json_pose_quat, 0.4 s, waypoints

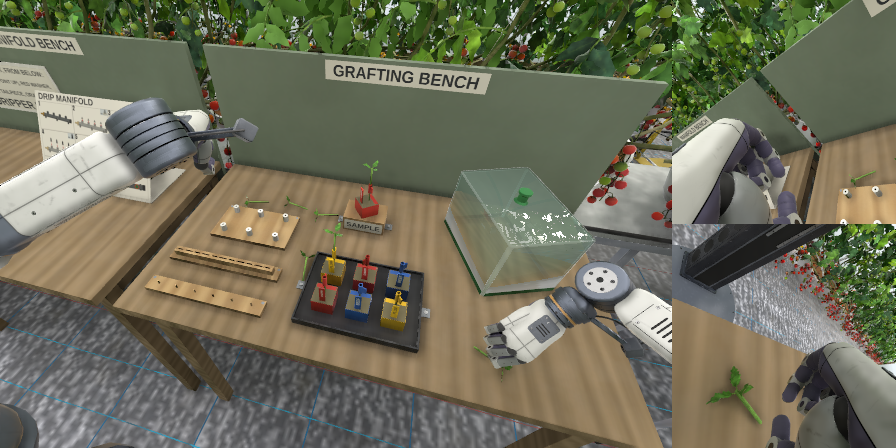R 470 -218 49, 23 35 -91, -83 55 0, 5, tips 18 32 106, 18 62 108, 6 43 74, -10 40 66, -21 39 60. L 548 373 343, 35 18 -92, -81 -43 -39, 6, tips 17 -32 106, 18 -62 107, 6 -44 74, -10 -40 66, -22 -39 59. Base. Head 15 45. Camera 129 21 665, 68 18 -71, 26 -97 0
{"right": {"position": [0.470, -0.218, 0.049], "rotation": [0.190, -0.462, 0.860, 0.104], "gripper": 0.005, "thumb": [0.018, 0.032, 0.106], "index": [0.018, 0.062, 0.108], "middle": [0.006, 0.043, 0.074], "ring": [-0.010, 0.040, 0.066], "little": [-0.021, 0.039, 0.060]}, "left": {"position": [0.548, 0.373, 0.343], "rotation": [0.171, -0.839, 0.506, -0.106], "gripper": 0.006, "thumb": [0.017, -0.032, 0.106], "index": [0.018, -0.062, 0.107], "middle": [0.006, -0.044, 0.074], "ring": [-0.010, -0.040, 0.066], "little": [-0.022, -0.039, 0.059]}, "base": [0.000, 0.000, 0.000], "head": [0.258, 0.784]}

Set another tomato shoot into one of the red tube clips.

{"right": {"position": [0.470, -0.215, 0.000], "rotation": [0.188, -0.463, 0.860, 0.099], "gripper": 0.006, "thumb": [0.018, 0.031, 0.107], "index": [0.018, 0.061, 0.108]}, "left": {"thumb": [0.018, -0.031, 0.106], "little": [-0.021, -0.039, 0.059]}}
